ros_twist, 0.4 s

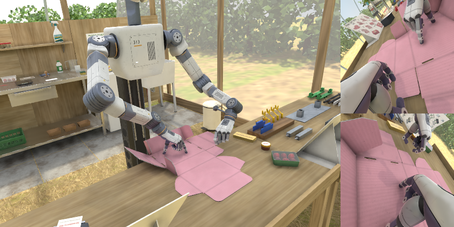R 349 -5 12, 1 1 -100, 63 78 1, 72, tips 15 -13 123, 15 105 124, 6 43 74, -10 40 66, -22 39 60. L 474 201 32, 4 -15 -99, -27 95 -15, 24, tips 17 -19 106, 17 -74 107, 6 -43 74, -10 -40 66, -22 -39 60. Base. Camera 1260 -652 669, -77 53 -36, 59 81 -7

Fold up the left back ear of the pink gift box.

right_twist: {linear: {x: 0.000, y: 0.000, z: 0.000}, angular: {x: 0.00, y: 0.00, z: 0.00}}
right_gripper: {position: 0.058}
right_thumb: {thumb_x: 0.000, thumb_y: 0.000, thumb_z: 0.000}
right_index: {index_x: 0.000, index_y: 0.000, index_z: 0.000}
right_middle: {middle_x: 0.000, middle_y: 0.000, middle_z: 0.000}
right_ring: {ring_x: 0.000, ring_y: 0.000, ring_z: 0.000}
right_little: {little_x: 0.000, little_y: 0.000, little_z: 0.000}
left_twist: {linear: {x: 0.001, y: -0.006, z: -0.056}, angular: {x: 0.00, y: 0.00, z: 0.00}}
left_gripper: {position: 0.024}
left_thumb: {thumb_x: 0.000, thumb_y: 0.000, thumb_z: 0.000}
left_index: {index_x: 0.000, index_y: 0.000, index_z: 0.000}
left_middle: {middle_x: 0.000, middle_y: 0.000, middle_z: 0.000}
left_ring: {ring_x: 0.000, ring_y: 0.000, ring_z: 0.000}
left_little: {little_x: 0.000, little_y: 0.000, little_z: 0.000}
cmd_vel: {linear: {x: 0.000, y: 0.000}, angular: {z: 0.000}}
